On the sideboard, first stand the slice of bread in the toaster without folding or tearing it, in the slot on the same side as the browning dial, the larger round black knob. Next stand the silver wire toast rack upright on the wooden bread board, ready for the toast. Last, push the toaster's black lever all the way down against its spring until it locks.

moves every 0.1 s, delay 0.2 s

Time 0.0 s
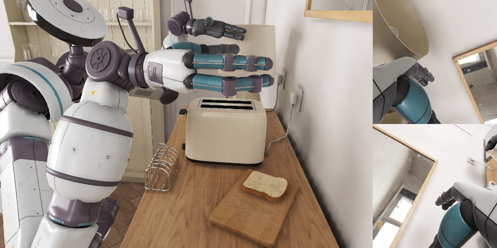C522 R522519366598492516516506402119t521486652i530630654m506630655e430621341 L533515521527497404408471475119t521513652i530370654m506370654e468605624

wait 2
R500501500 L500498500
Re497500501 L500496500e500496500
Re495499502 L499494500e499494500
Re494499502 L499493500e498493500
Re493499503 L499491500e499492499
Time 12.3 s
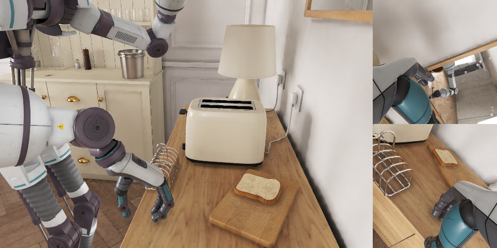C522 R470612386488599498598512518046t522525653i530591654m506591654e362518319 L533449521527497404407471475119t521514652i530370654m506370654e456539618

R538478507500504500500
R548478514500505500500e535533511
R549486518500506500500e541536514
R549492521500506500500
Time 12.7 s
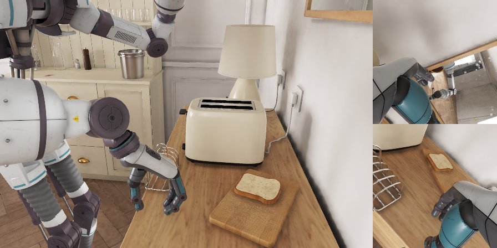C522 R480607388488599499598512514046t522525653i530591654m506591654e367524320 L533448521527497404407472475119t521514652i530370654m506370654e456539618

R547497524500506500500
R549497525499507499500
R549498525499507499500
R548499526499506500500
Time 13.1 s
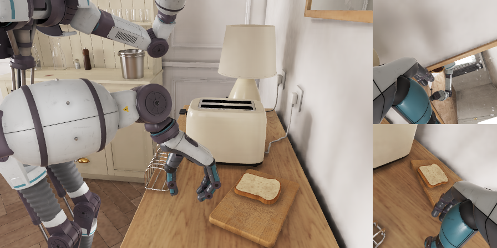C522 R501604397487599501599513505046t522525653i530591654m506591654e385539327 L533448521527497404407471475119t521514652i530370654m506370654e457539618

R549499526499506500500
R549499525499506499500e547516532
R548498525499506499500e545511533
R548497524499506499500e544509534
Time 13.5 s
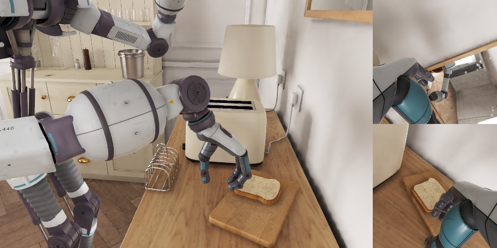C522 R522603407487599501599513496046t522525653i530591654m506591654e406552341 L533449521527497404407471475119t521514652i530370654m506370654e457539618

R546500524500506499500e541508535
R534506517499505499500
R520509510499503498500
R507514503
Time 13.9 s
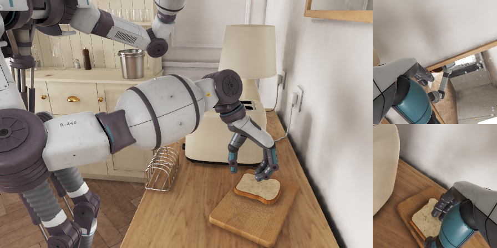C522 R541603417486599503598514487046t522525653i530591654m506591654e425556355 L533449521527497404407471475119t521514652i530370654m506370654e456539618

R499515500 L498499499
R491510494
R484505489
R481501486
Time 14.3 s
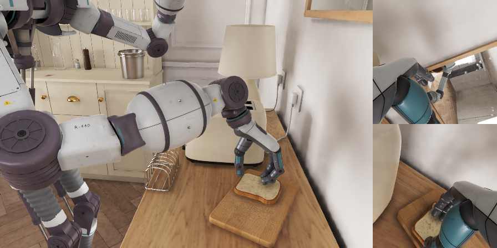C522 R544608419488599502598512486046t522525653i530591654m506591654e429558360 L533448521527497404407472475119t521514652i530370654m506370654e456539618

R480501487
R487500492
R495500497
hold
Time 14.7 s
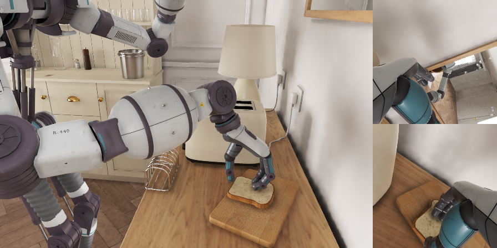C522 R537609413489599502598512485046t522525653i530591654m506591654e421558354 L533448521527497404407471475119t521514652i530370654m506370654e456539618

hold
hold
hold
R491500494
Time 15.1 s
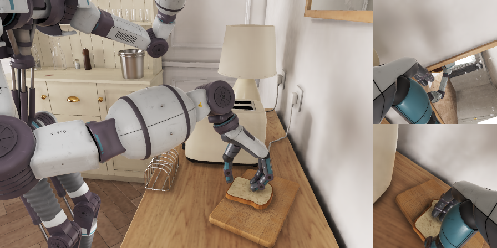C522 R536609413488599502598512485046t522525653i530591654m506591654e420558353 L534449521527497404407471475119t521514652i530370654m506370654e456539618

R483500490
R479500487
R479500488
R478501487e481492483
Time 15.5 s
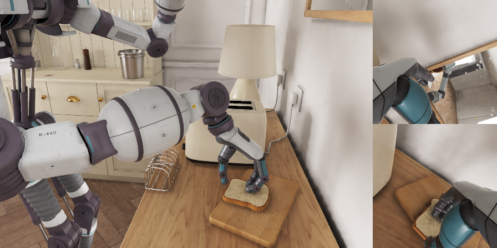C522 R532609411488599502598512486046t522525653i530591654m506591654e417558351 L533449521527497404407471475119t521514652i530370654m506370654e456539618

R478501488
R479500489
R479500489
R478500489
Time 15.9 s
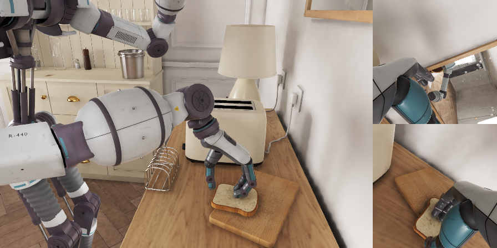C522 R522609405489599502598511486046t522525653i530591654m506591654e408555344 L533449521527497404407471475119t521514652i530370654m506370654e456539618

R478501489
R478501490
R478501490
R478503490
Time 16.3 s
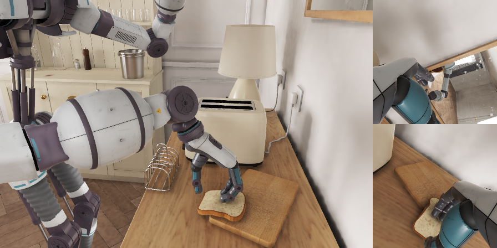C522 R513609401489599502598512486046t522525653i530591654m506591654e400552338 L533448521527497404407471475119t521514652i530370654m506370654e456539618

R478504491
R477506491
R478507492
R478507492500499500500
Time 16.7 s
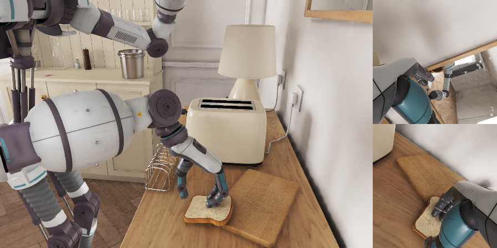C522 R504610397488599502598512486046t522525653i530591654m506591654e391548333 L533448521527497404407471475119t521514652i530370654m506370654e456539618

R478506492500498501500
R478503492501495501500
R478501492500493500500
R477500492500492500500
